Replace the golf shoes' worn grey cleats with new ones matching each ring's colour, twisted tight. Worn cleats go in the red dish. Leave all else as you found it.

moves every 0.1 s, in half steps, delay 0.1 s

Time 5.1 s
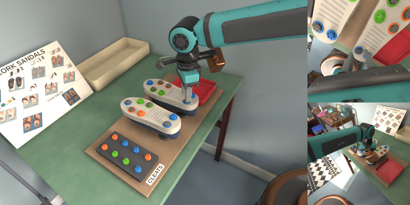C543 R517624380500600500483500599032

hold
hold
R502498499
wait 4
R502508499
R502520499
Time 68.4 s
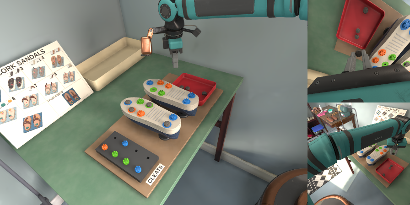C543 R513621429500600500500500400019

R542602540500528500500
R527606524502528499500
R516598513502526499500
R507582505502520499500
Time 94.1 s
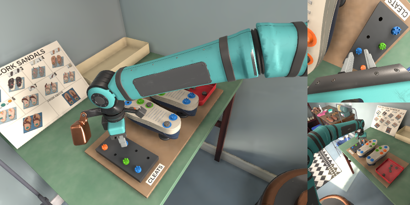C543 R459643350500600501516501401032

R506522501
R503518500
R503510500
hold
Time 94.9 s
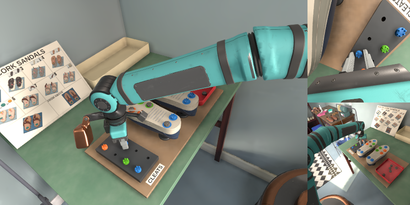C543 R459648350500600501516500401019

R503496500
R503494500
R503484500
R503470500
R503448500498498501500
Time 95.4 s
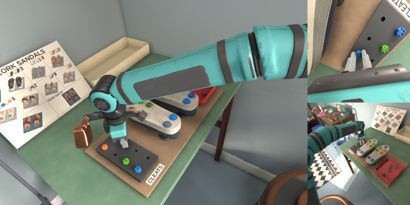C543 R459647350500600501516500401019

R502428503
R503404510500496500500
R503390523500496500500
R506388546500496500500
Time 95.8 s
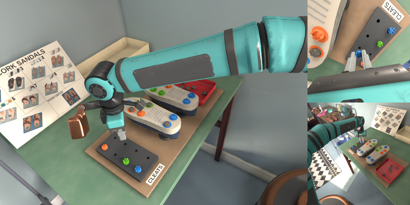C543 R459634351500600500517500402019

R508400571
R510428597500496500500
R510458612
R509486618500496500500
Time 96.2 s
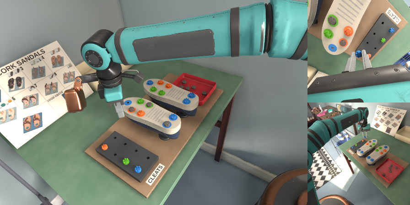C543 R460619363500600500519500402019

R510502612
R510516589
R508524565
R505526535
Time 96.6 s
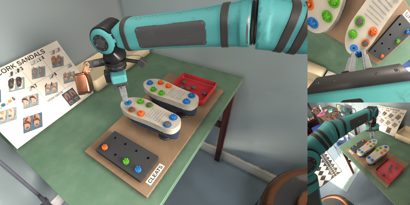C543 R461620381500600499521499402019

R504522515
hold
hold
hold
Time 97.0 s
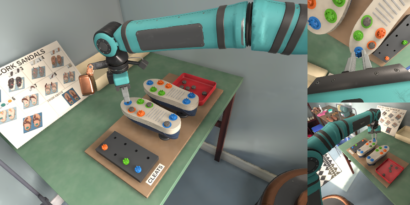C543 R462624384500600500521500402019

hold
R503504500
R503512500
R503516500
R503516500
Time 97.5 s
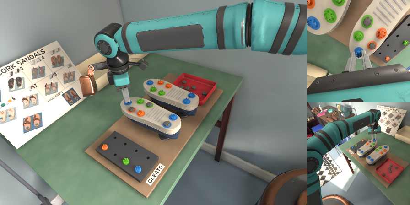C543 R462625384500600500521500402019

R503512500
R502510499500506500500
R502506499500540500500
R502502499500580500500
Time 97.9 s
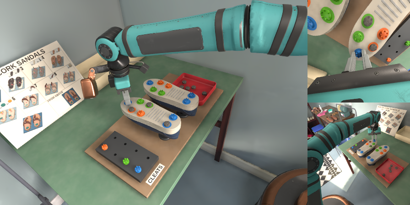C543 R462628384500600500519500402019

R502500499500614500500
R502500499500632500500
R502500499500640500500
R502500499500642500500
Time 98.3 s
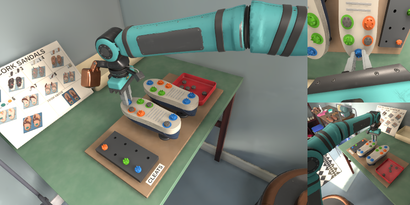C543 R462628384500600500456500410019

R502500499500642500500
R502500499500640500500
R502500499500640500500
R502500499500642500500
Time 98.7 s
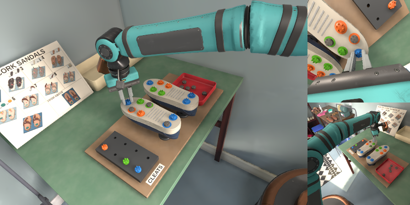C543 R461628384500600500404500472019

R502500499500642500500
R502500499500642500500
R502500499500642500500
R500500500500638500500
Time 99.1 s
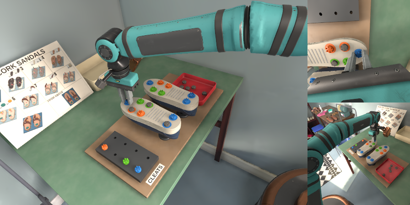C543 R461628384500600500415500552019

R500500500500622500500
R502500499500602500500
R502500499500574500500
R502500499500550500500
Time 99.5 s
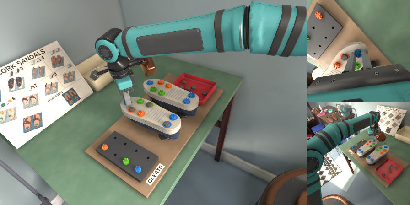C543 R461628384500600500468500595019

R502498499500528500500
hold
hold
hold
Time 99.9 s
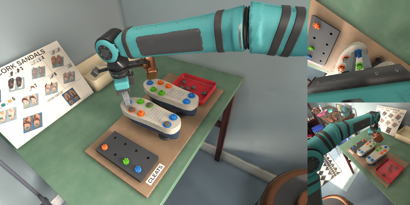C543 R461628384500600500483500599019

hold
R502498499500502500510
R502496499500500500508
R502494499
R503488500
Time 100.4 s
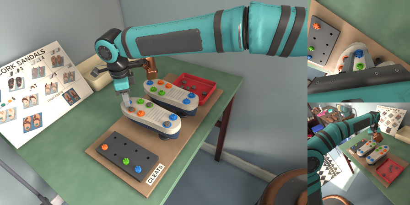C543 R461629384500600500483500599027

R503476500
R505464496500500500505
R514456479
R522460457500502500500
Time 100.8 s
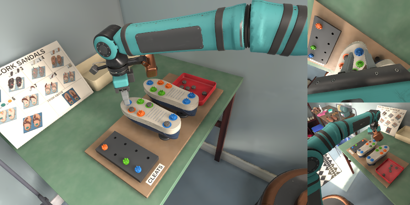C543 R461625384500600500483500599032

R528476445
R528498445
R520512464
R512516480
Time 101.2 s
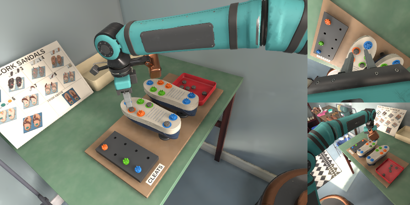C543 R465622375500600501484500599032

hold
hold
R503498500
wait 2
R503508500
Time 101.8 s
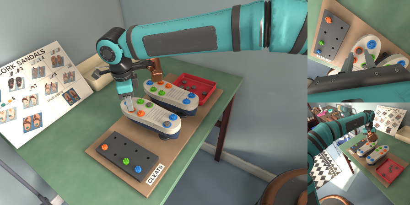C543 R466624374500600500484500599032

R504520502
R504524502
R503520500
hold
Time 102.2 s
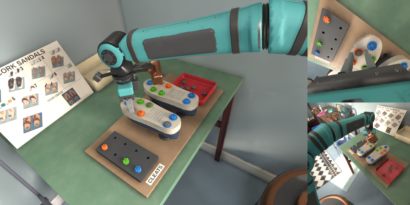C543 R466627374500600500484500599032

hold
hold
R503498500500500500468
hold
hold
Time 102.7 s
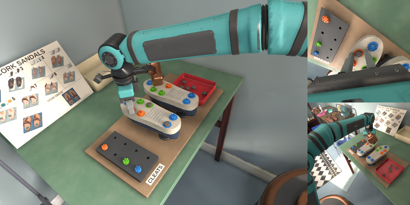C543 R466628374500600500484500599032

hold
R503498500500496500500
R503496500500472500500
R503496500500442500500
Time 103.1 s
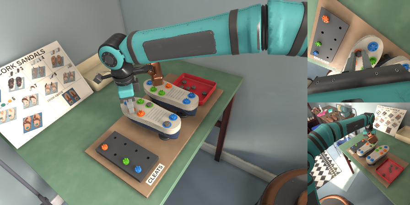C543 R466628374500600500483500598019

R503496500500408500500
R503496500500384500500
R503496500500370500500
R503494500500366500500
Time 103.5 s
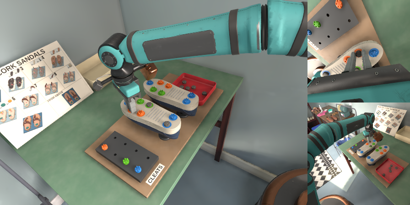C543 R466628374500600500435500576019

R503494500500366500500
R503494500498364501500
R503494500498364501500
R503494500500364500500
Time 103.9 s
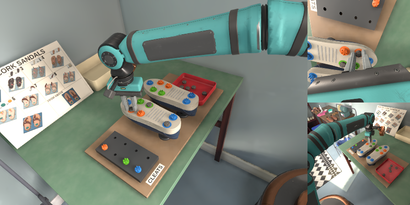C543 R466628374500600500400500506019

R503494500500366500500
R503494500500364500500
R503492500498364501500
R503492500500364500500
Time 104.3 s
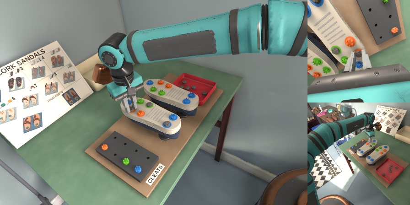C543 R466628374500600500433500426019

R503492500500366500500
R503492500500366500500
R503492500500376500500
R503492500500392500500
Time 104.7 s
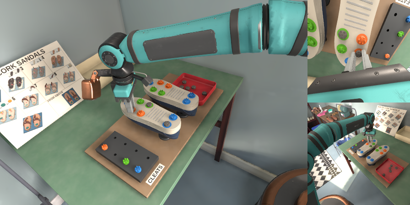C543 R466628374500600500496500400019

R503492500500428500500
R503492500
R503496500499488498500
hold
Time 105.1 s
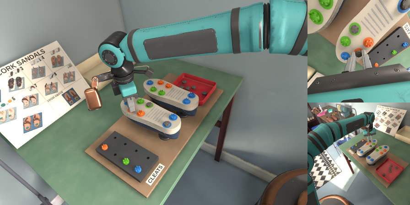C543 R466627374500600500536500407019

hold
hold
R502480499
R504462502
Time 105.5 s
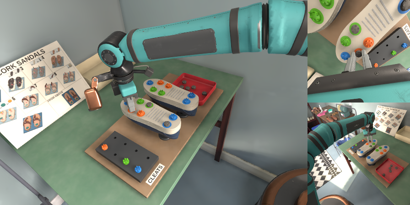C543 R466627374500600500536500407019

R518444513501494502500
R538438531501490502500
R565446553500486500500
R584456571500486500500
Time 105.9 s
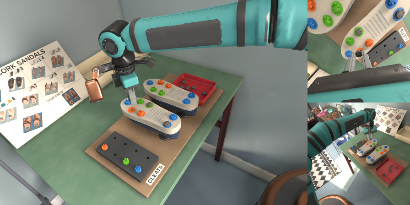C543 R471618378500600500541500409019

R599472582500486500500
R604478586500486500500
R605486587500486500500
R604490589502484499500
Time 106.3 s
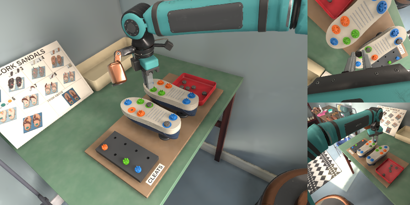C543 R485614390499600500547500412019

R604494589502484499500
R605498587502486499500
R605502587500486500500
R604510586500486500500
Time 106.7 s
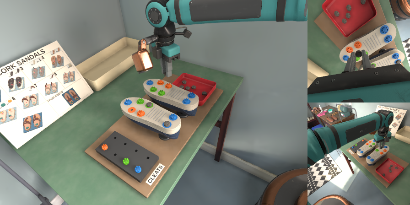C543 R505614407500600500556500417019

R601518586500486500500
R600532584502486499500
R595548581502484499500
R588564573502484499500
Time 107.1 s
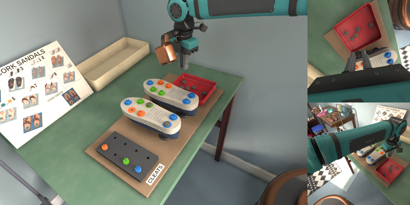C543 R520618420499600500562500421019

R574584561502484499500
R559600548502486499500
R539608533502486499500
R525604519500486500500
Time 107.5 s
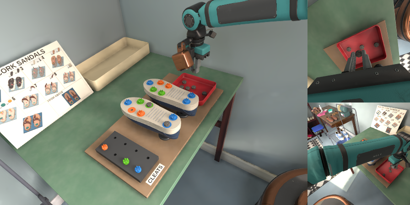C543 R532635431500600500570500428019

R512586508
R506568501
R502542499
R500524497500500500510
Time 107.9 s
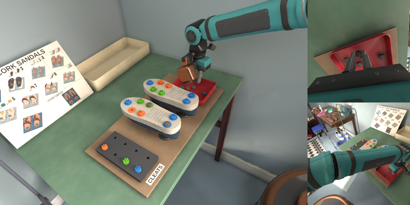C543 R534647432500600500573500431019

R499510498500500500508
hold
hold
R502498499
